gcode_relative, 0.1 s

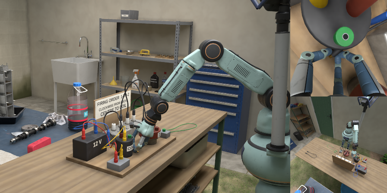R 553 310 875, 38 18 -91, 51 -86 4, 11, tips 0 -28 146, 6 4 146, -5 0 146. Base. Camera -187 1554 1491, 48 -85 -24, -87 -50 3

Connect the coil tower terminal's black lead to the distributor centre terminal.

G91 G1 X-3.4 Y-4.8 Z0.1 A0.0 B0.0 C0.9 S7.5
